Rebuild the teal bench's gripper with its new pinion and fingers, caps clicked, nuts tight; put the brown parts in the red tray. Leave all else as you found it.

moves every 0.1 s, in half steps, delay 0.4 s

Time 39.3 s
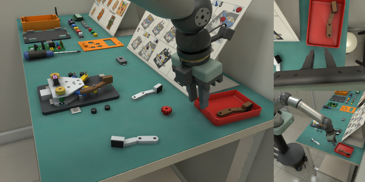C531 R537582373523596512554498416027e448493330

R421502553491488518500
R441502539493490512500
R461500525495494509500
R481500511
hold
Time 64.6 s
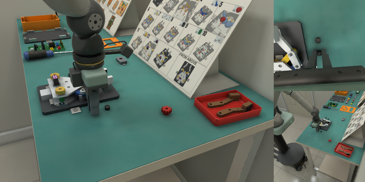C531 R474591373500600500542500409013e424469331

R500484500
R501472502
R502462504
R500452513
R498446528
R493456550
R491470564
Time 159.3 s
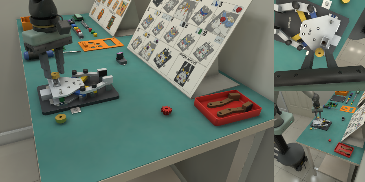C531 R444579399500600500429500430030e393464350

R500500500500608500500
R500502500500608500500e467514529
R500500500500602500500
R500500500500562500500e474514524
R502500499500520500500
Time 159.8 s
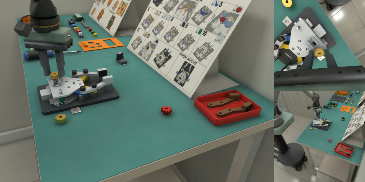C531 R444579399500600500403500525030e387466355

hold
hold
R500500500500500500469
hold
R500500500
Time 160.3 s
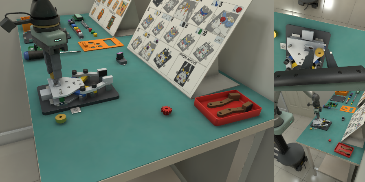C531 R444579399500600500434500575030e380469361

hold
R500500500499492498500
R500500500499454498500
R500500500500412500500
R500500500500394500500
R500500500500392500500
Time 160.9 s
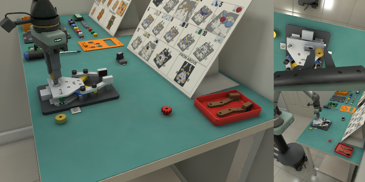C531 R444579399500600500434500575023e380469361

R500500500500392500500
R500500500500392500500
R500500500500392500500
R500500500500392500500
R500500500500392500500
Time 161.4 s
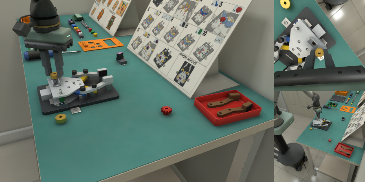C531 R444579399500600500400500508023e386466356

R500500500500392500500
R500500500500392500500
R500500500500390500500
R500500500500390500500
R500500500500392500500
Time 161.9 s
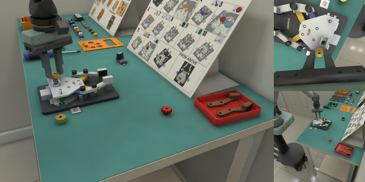C531 R444579399500600500442500419023e393464350

R500500500500392500500
R500500500500392500500
R500500500500392500500
R500500500500392500500
R500500500500392500500
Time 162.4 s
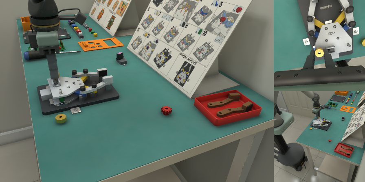C531 R444579399500600500540500409023e399463345

R500500500500392500500
R500500500500392500500e516502488
R500500500500392500500
R500500500500390500500
R500500500500390500500
